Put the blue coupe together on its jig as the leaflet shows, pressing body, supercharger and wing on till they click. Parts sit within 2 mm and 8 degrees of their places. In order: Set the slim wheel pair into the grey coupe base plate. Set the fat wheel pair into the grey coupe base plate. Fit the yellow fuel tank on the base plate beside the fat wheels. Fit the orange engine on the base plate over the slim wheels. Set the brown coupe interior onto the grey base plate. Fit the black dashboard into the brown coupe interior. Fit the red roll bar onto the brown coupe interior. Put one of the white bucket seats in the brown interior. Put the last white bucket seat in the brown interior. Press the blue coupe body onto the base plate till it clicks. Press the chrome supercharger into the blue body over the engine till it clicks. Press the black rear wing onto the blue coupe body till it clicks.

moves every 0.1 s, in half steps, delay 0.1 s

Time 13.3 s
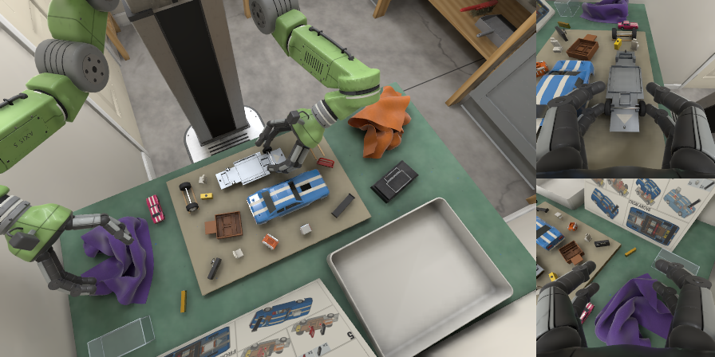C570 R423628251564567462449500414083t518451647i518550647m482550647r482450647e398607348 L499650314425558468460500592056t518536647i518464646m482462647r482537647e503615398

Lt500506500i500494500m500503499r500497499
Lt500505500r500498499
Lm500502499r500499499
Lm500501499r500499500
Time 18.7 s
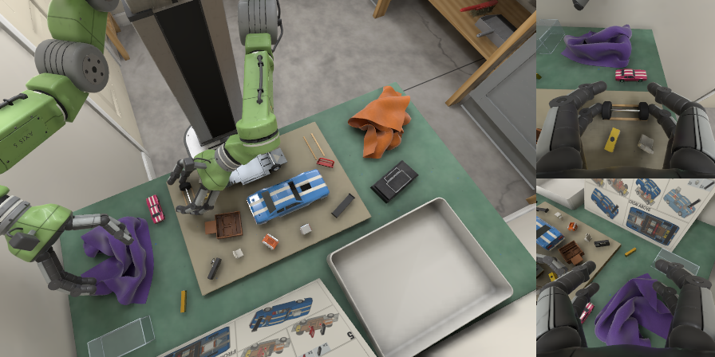C570 R423628251564567462449500414083t518451647i518550647m482550647r482450647e398607348 L447651289424555466460500592060t518539646i518463647m482458647r482542647e494617388

Lm500503500
hold
Lr500497499
Lm500504500r500496499
hold
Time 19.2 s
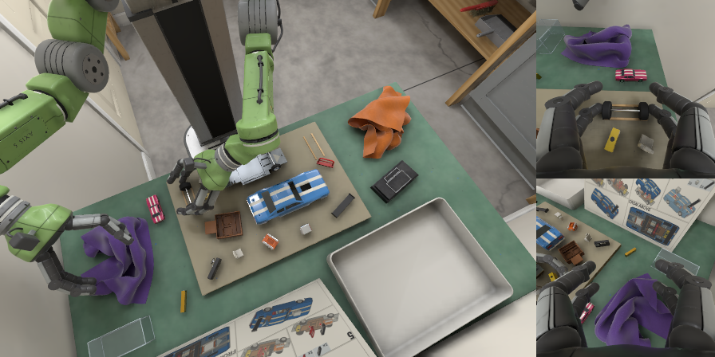C570 R423628251564567462449500414083t518451647i518550647m482550647r482450647e398607348 L447651289424555466460500592064t518540646i518460647m482458647r482542646e494617388

Lr500496500
Lm500505500
L503498503r500495500
hold
Lm500505500
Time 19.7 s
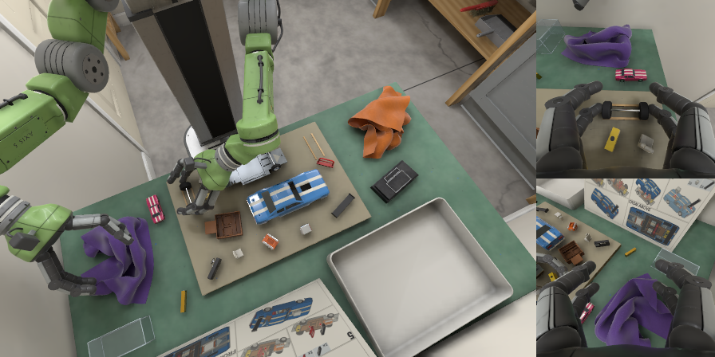C570 R423628251564567462449500414083t518451647i518550647m482550647r482450647e398607348 L447651289424555466460500592064t518540646i518460647m482458647r482542646e494617388

Lm500506500
Lr500494500
L501490503
L501472503
L514456508m500506499
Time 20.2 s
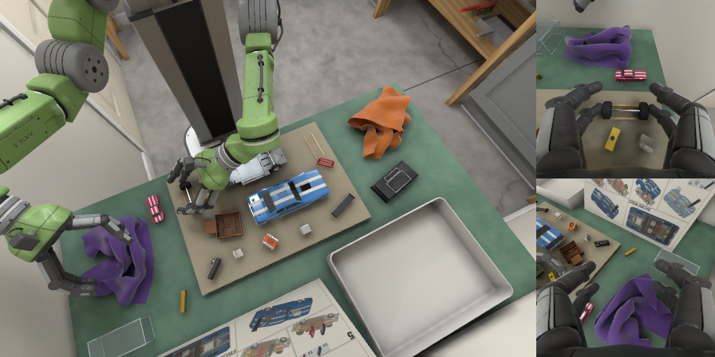C570 R423628251564567462449500414083t518451647i518550647m482550647r482450647e398607348 L447649289424555466460500591064t518540646i518460647m482458647r482542646e494617388

L535446520m500507499r500493500
L557454529
L577476540
L586494544
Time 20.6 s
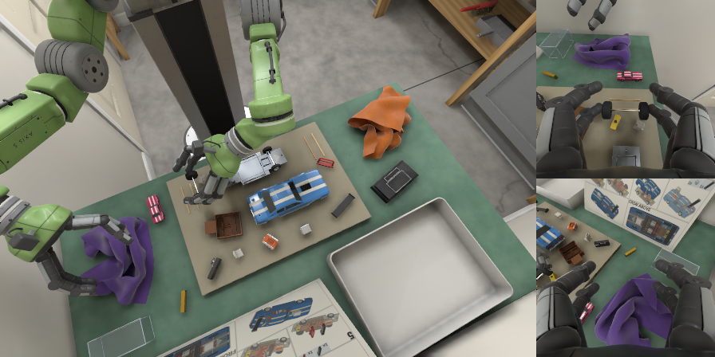C570 R423628251564567462449500414083t518451647i518550647m482550647r482450647e398607348 L456640294424555466459500591064t518540646i518460647m482459647r482542647e495615391

L585500541r500492500
L568508534m500507499
L542520523
L519524511r500492499
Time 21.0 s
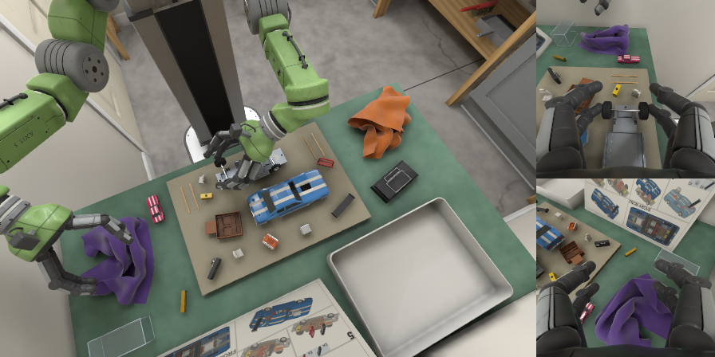C570 R423628251564567462449500414083t518451647i518550647m482550647r482450647e398607348 L472641302424555466459500591064t518540646i518460647m482459646r482542647e498615396

Lm500508500r500491499
L501502503
hold
hold
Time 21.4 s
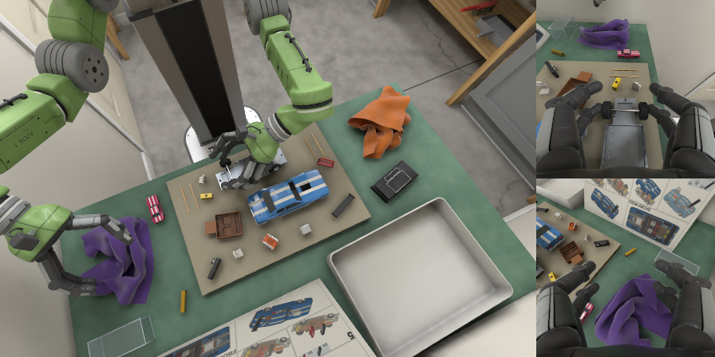C570 R423628251564567462449500414083t518451647i518550647m482550647r482450647e398607348 L473644302423555466460500592064t518540646i518460647m482458647r482541647e498616397

Lm500509499
Lr500491499
Lm500510499
hold
L499504502
L499516502502500501500
L501522503
L501520503m500510499
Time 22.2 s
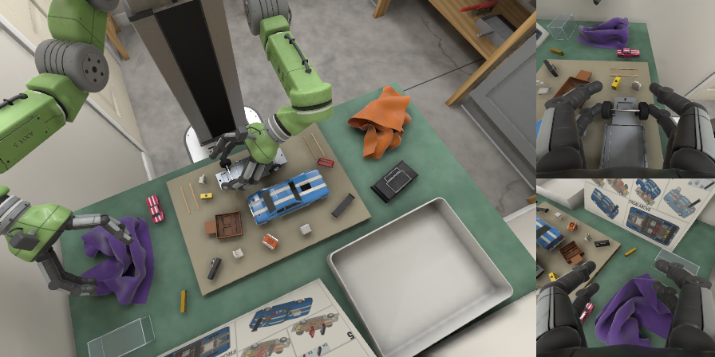C570 R423628251564567462449500414083t518451647i518550647m482550647r482450647e398607348 L473646302423555467460499592064t518540646i518460647m482458647r482541647e498616397

L502512501m500511499r500490498
L499506502
hold
Lr500490499
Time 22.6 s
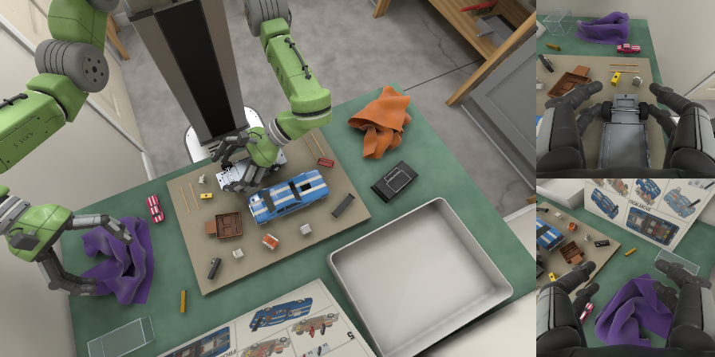C570 R423628251564567462449500414083t518451647i518550647m482550647r482450647e398607348 L473649302423555467460499592064t518540646i518460647m482458647r482541646e498617397

L501498503
Lm500512499
hold
hold
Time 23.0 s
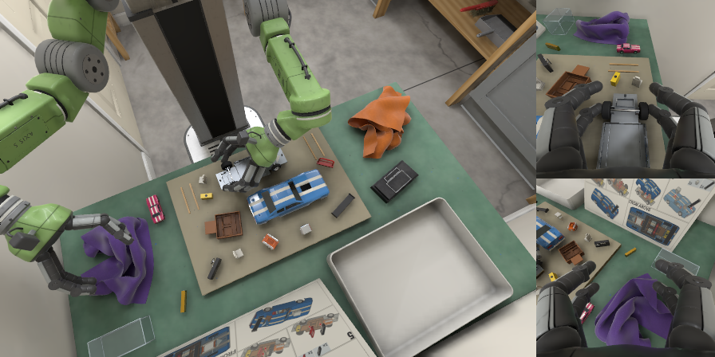C570 R423628251564567462449500414083t518451647i518550647m482550647r482450647e398607348 L473649302423555467460499592064t518540646i518460647m482459647r482541646e498617397

Lt500505500i500495500m500507500r500495500
Lm500506500r500496500
Lm500505500r500496500
Li500498500m500504500r500497500
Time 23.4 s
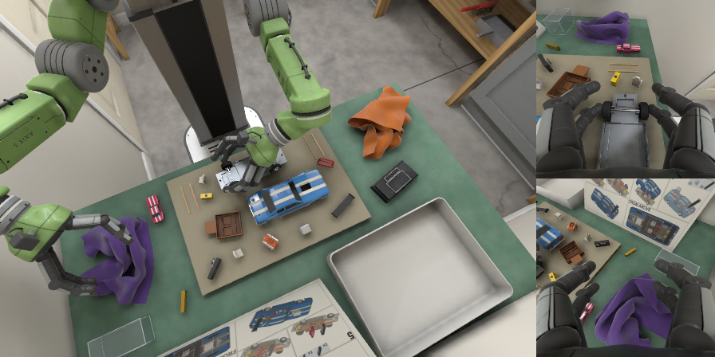C570 R423628251564567462449500414083t518451647i518550647m482550647r482450647e398607348 L473649302423555467460499592072t518545646i518456647m482459647r482542646e498617397

Lm500503500
Lr500498500
Lm500502499
Lm500501499r500499500
hold
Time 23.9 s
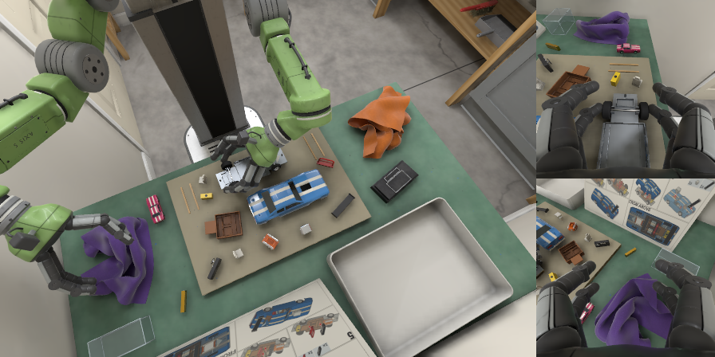C570 R423628251564567462449500414083t518451647i518550647m482550647r482450647e398607348 L473649302423555467460499592074t518545646i518455647m482458647r482543647e498617397

Lm500501500r500500501
Lm500500501
L499490502m500499500r500501500
L499472502500502500500m500499500
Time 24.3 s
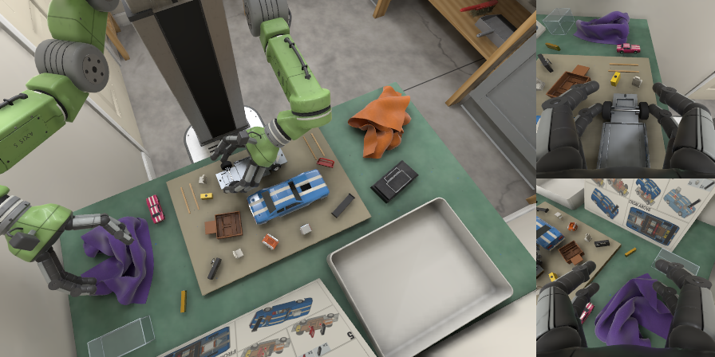C570 R423628251564567462449500414083t518451647i518550647m482550647r482450647e398607348 L473649302423555467460499592074t518545646i518455647m482458646r482544647e498617397

L490460493501508498500m500498500r500502499
L471460481501516494500m500498500
L460472472502522490500t500494500i500506500m500506500r500494500
L457490468502524490500t500488500i500511500m500512500r500488500
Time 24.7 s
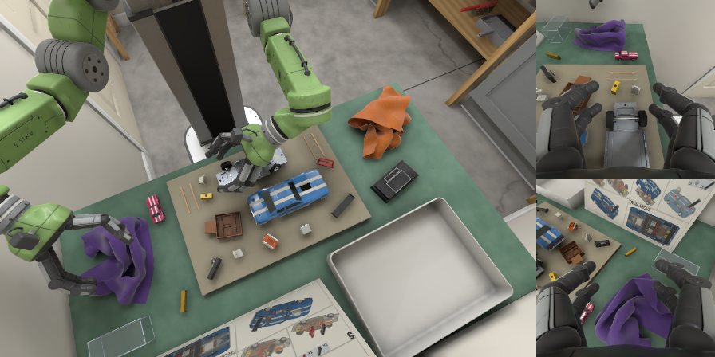C570 R423628251564567462449500414083t518451647i518550647m482550647r482450647e398607348 L470642300423557472465499594074t518545646i518455647m482456647r482545646e499614392

L455502468500526489500t500488500i500512500m500512500r500488500
L454504469500526489500t500488500i500512500m500512500r500488500
L459504474500522489500t500488500i500512500m500512500r500488500
L466506479500518491500t500488500i500512500m500512500r500488500
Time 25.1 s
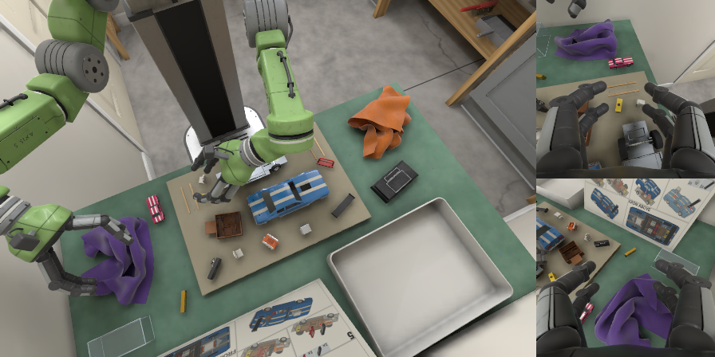C570 R423628251564567462449500414083t518451647i518550647m482550647r482450647e398607348 L460642293423563488484500599049t518532647i518467647m482468647r482532647e498609377

L477506488501512494500t500489500i500512500m500512500r500488500
Lt500495499i500508498m500508498r500492498e497500481
Lt500482493i500527489m500526489r500474489
Lt500498500i500503500m500502500r500498500
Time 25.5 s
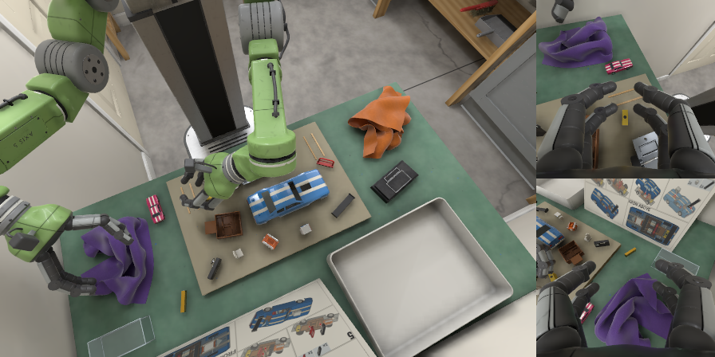C570 R423628251564567462449500414083t518451647i518550647m482550647r482450647e398607348 L455643290426567496494500600021t518518646i518481646m482482646r482519646e496607370

L501498503500500500500t500491497i500513495m500513495r500487495
Lt500507504i500490505m500490505r500509505
hold
hold
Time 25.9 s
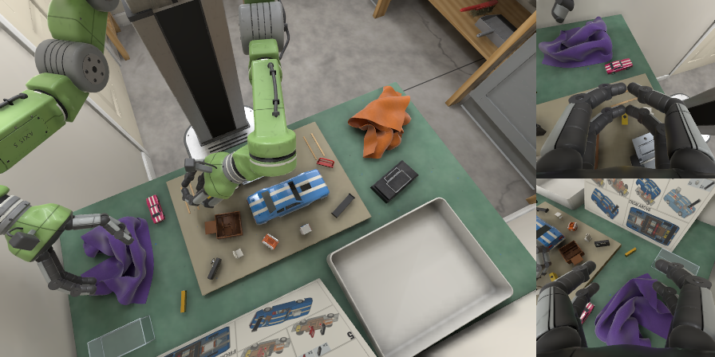C570 R423628251564567462449500414083t518451647i518550647m482550647r482450647e398607348 L455643290426567496494500600001t518510644i518493643m482493643r482508643e496607370

hold
L501510503t500501500
L501522503
L501532503
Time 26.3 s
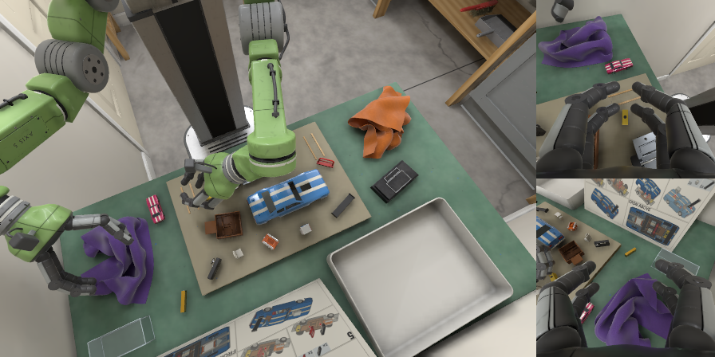C570 R423628251564567462449500414083t518451647i518550647m482550647r482450647e398607348 L455644290426567496494500600016t518516647i518484647m482484647r482516647e496607370

L501534503
L501532503
L501526503
L501514503
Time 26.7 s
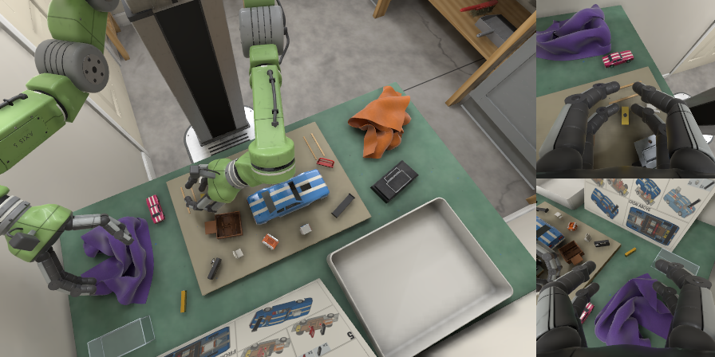C570 R423628251564567462449500414083t518451647i518550647m482550647r482450647e398607348 L455651290426567496494499600016t518517647i518484647m482484647r482516647e496609370

hold
hold
Lt500497500i500503500m500503500r500497500
Lt500497499i500503499m500504499r500496499
Lt500493497i500510496m500510496r500490496
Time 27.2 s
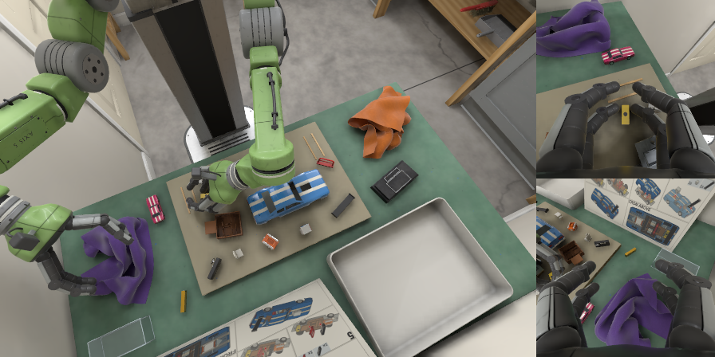C570 R423628251564567462449500414083t518451647i518550647m482550647r482450647e398607348 L455653290426567496494500600015t518516647i518484647m482484647r482516647e496610370

Lt500499500i500501500m500501500r500499500
Lt500496499i500505498m500506498r500494498
Lt500493497i500510496m500513495r500487495
Lt500489495i500516493m500519492r500481492
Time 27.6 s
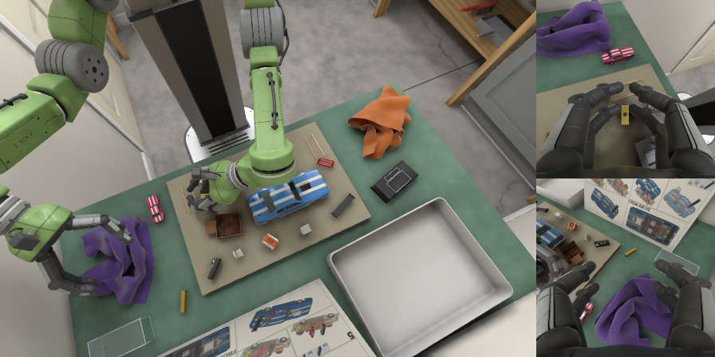C570 R423628251564567462449500414083t518451647i518550647m482550647r482450647e398607348 L455653290426567496494500600006t518512646i518490645m482487646r482512646e496610370

hold
Lt500496498i500506497m500513494r500487494
Lt500503502i500496502m500503499r500497499
Lt500504501i500494502m500502499r500498499
Lt500504501
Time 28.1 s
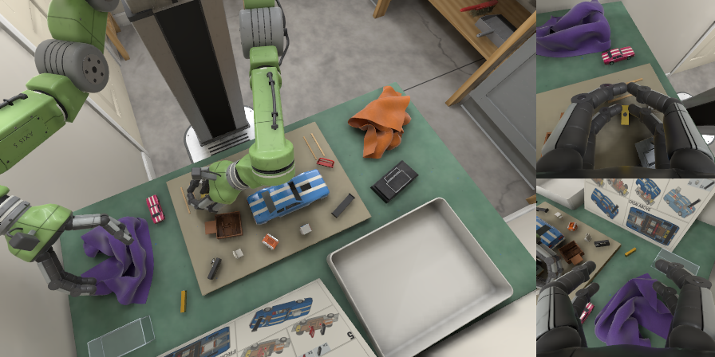C570 R423628251564567462449500414083t518451647i518550647m482550647r482450647e398607348 L455653290426567496494500600000t518509645i518494644m482488646r482511646e496610370

Lt500497498i500503498m500510496r500490496
L501496503t500490496i500513494m500517492r500483492
L501480503t500490496i500514494m500518492r500482492
L503462503498494499500i500510496r500483492
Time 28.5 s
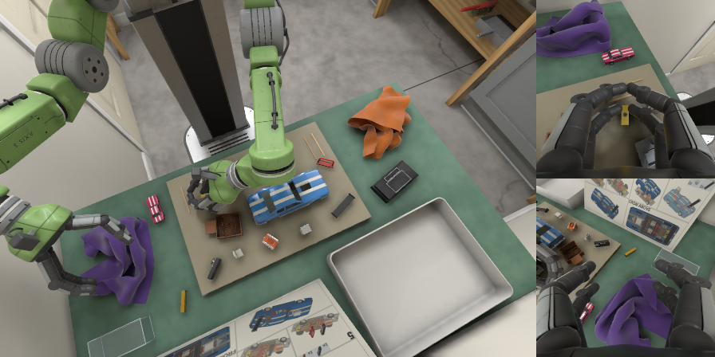C570 R423628251564567462449500414083t518451647i518550647m482550647r482450647e398607348 L455653290426567496494500600000t518507643i518495642m482489645r482511646e496610370

L510456507498476499500t500501500i500501500m500508497r500492497
L514462513500456500500t500505501i500494502m500502499r500498499
L517472516502444501500t500505501i500494502
L519482517499438502500t500501501i500498501m500506498r500494498
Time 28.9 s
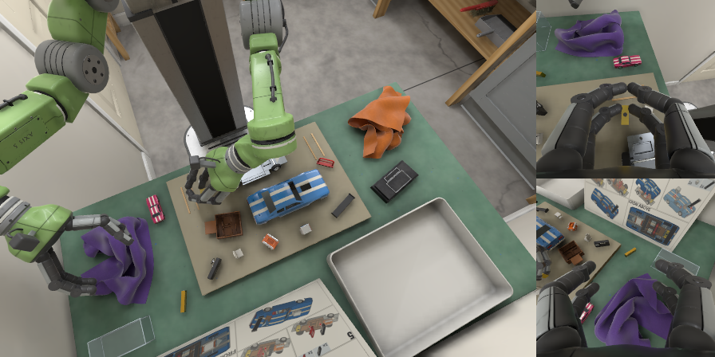C570 R423628251564567462449500414083t518451647i518550647m482550647r482450647e398607348 L457645291429567478471500596001t518510644i518493644m482488646r482512646e496611378

L517490516499436502500t500494498i500508496m500513494r500487494
L518492514500436500500t500490496i500514494m500518492r500482492
L519492512500436500500t500491496
L516490513498436499500t500496499i500505498m500513495r500487495
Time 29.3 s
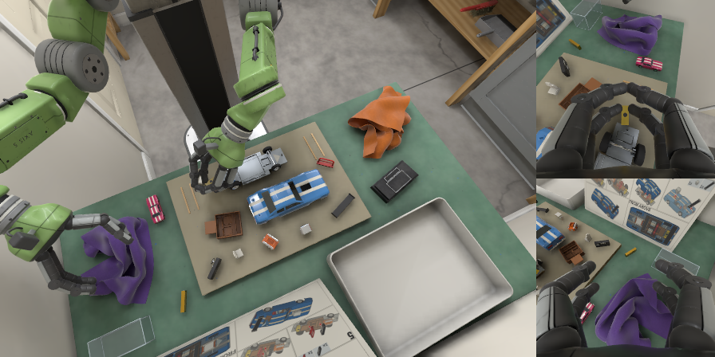C570 R423628251564567462449500414083t518451647i518550647m482550647r482450647e398607348 L462642293447567448430500571000t518508644i518496642m482489645r482511645e494615399

L516490513498436499500t500504501i500495502m500503499r500497499
L516490513498436499500t500505501i500493502m500502499r500498499
L516492513500436500500t500504501
L515492511500436500500t500497499i500504498m500510496r500490496
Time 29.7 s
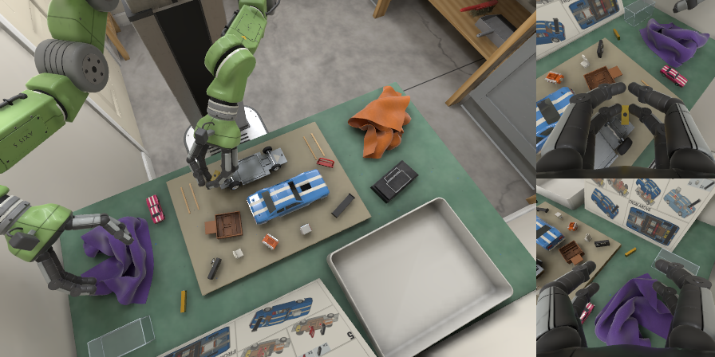C570 R423628251564567462449500414083t518451647i518550647m482550647r482450647e398607348 L466640295477567430405500531004t518511645i518491644m482488646r482512646e493615412

L516492509498436499500t500490496i500513494m500517492r500483492
L516494509499436497500t500490496i500514494m500518492r500482492
L516496509501436498500i500509496
L514504508500442500500t500500501i500500501m500508497r500492497
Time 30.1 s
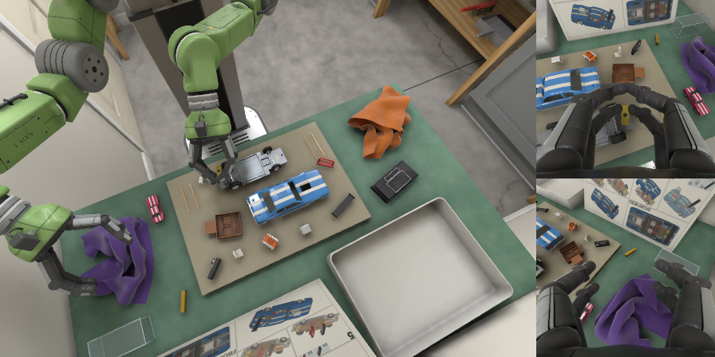C570 R423628251564567462449500414083t518451647i518550647m482550647r482450647e398607347 L470638296512567427401500484000t518507643i518496642m482489645r482511645e493614412

L508522506500462500500t500505502i500494503m500502500r500498500
L504534506501482498500
L502526505t500501500i500499500m500506498r500494498
L501508503500498500500t500494497i500508496m500513494r500487494
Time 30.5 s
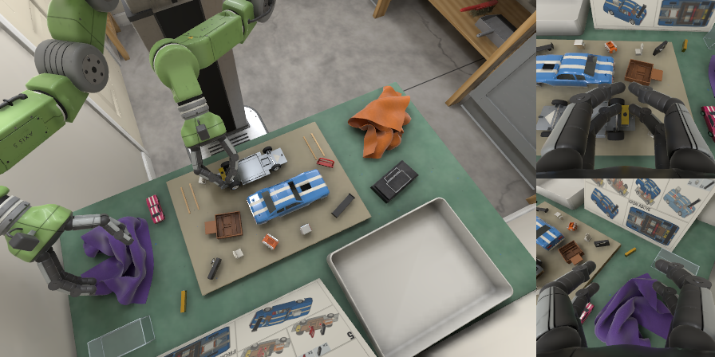C570 R423628251564567462449500414083t518451647i518550647m482550647r482450647e398607348 L473643297529567431408500461004t518511645i518491645m482488646r482512646e491614407

Lt500490495i500514493m500518491r500482491
L501500503t500491497
Lt500496499i500505498m500513494r500487494
Lt500504502i500495502m500503499r500497499
Lt500505501i500494502m500502499r500498499
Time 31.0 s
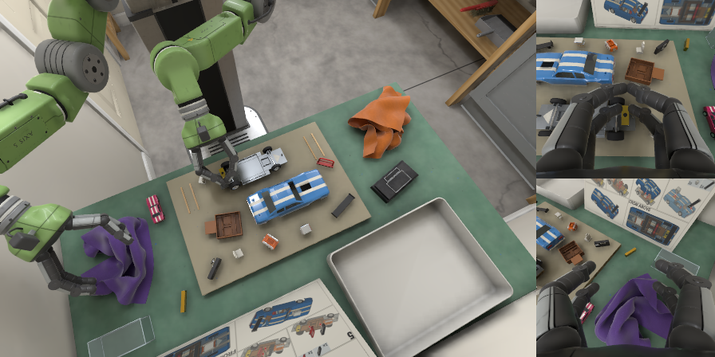C570 R423628251564567462449500414083t518451647i518550647m482550647r482450647e398607348 L473644297530567432408500460000t518508644i518495643m482489645r482511645e491615407

Lt500504501
L501500503t500497498i500504498m500510496r500490496
L501510503t500490496i500512495m500517493r500483493
L501520503t500490496i500513494m500518492r500482492
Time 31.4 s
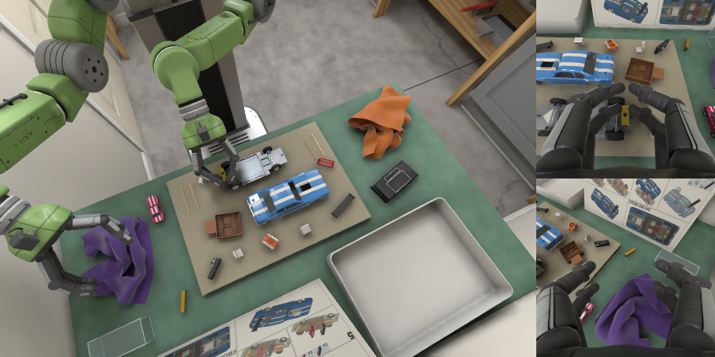C570 R423628251564567462449500414083t518451647i518550647m482550647r482450647e398607348 L473644297530567432408500460000t518509644i518493643m482489645r482511645e491615407

L501522503
L501518503t500501500i500500501m500508497r500492497
L501510503t500505502i500494503m500502500r500498500
Lr500498499
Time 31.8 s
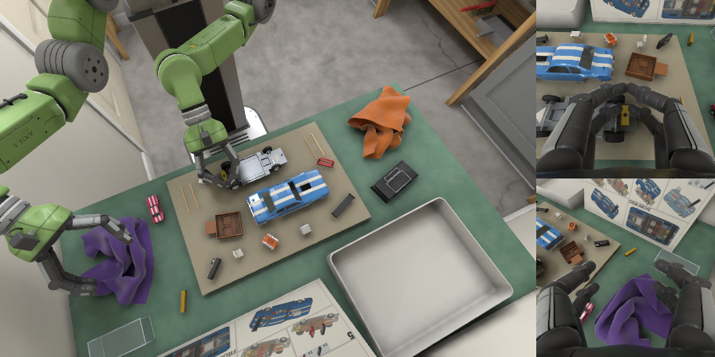C570 R423628251564567462449500414083t518451647i518550647m482550647r482450647e398607348 L473649297530567432408500460000t518509644i518494644m482488646r482511646e491616407

Lt500501501i500499500m500506498r500494498
Lt500494497i500508496m500513494r500486494
Lt500490495i500514493m500518491r500482491
Lt500491496
